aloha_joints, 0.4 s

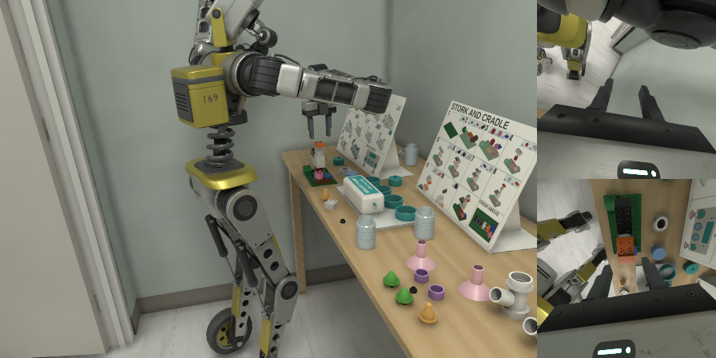R joints 71 27 -78 119 -104 100 14, 335 -56 182, 0 1 -100, 97 -26 0, 52. L joints 159 27 -136 138 -25 87 -116, 156 204 352, -49 38 -78, 9 92 39, 46. Torso joints 456. Base. Camera -495 -1153 552, 45 82 -36, 86 -51 -9
[2.770, 0.470, -2.370, 2.416, -0.434, 1.523, -2.024, 0.42, 1.238, 0.475, -1.369, 2.079, -1.813, 1.745, 0.239, 0.47, 0.456, 0.000, 0.000, 0.000]

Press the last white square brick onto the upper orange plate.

[2.772, 0.470, -2.369, 2.414, -0.431, 1.527, -2.025, 0.42, 1.297, 0.478, -1.385, 2.087, -1.758, 1.733, 0.136, 0.47, 0.455, 0.000, 0.000, 0.000]
